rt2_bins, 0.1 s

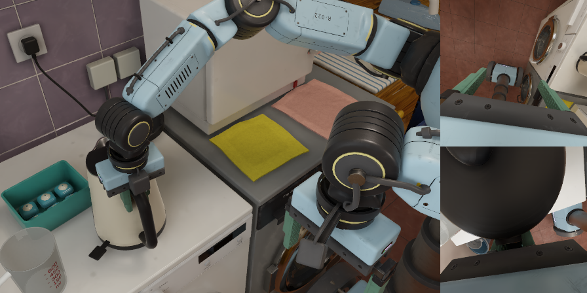R 546 -423 160, -2 -8 -100, -99 15 0, 24. L 486 -36 326, 0 0 -100, 0 -100 0, 110. Camera 792 105 812, -49 -56 -67, -76 66 1

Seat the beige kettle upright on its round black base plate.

0 127 128 132 128 128 128 254 128 128 128 128 128 128 0
